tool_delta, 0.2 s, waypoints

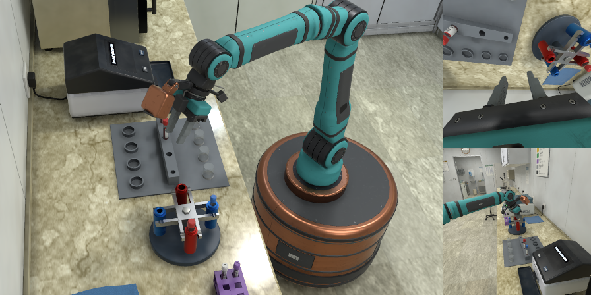R -43 1017 1072, -35 90 -28, 61 -1 -79, 41. Camera 1225, 5 70 71, 100 -8 0

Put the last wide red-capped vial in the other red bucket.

R535438503505501508500
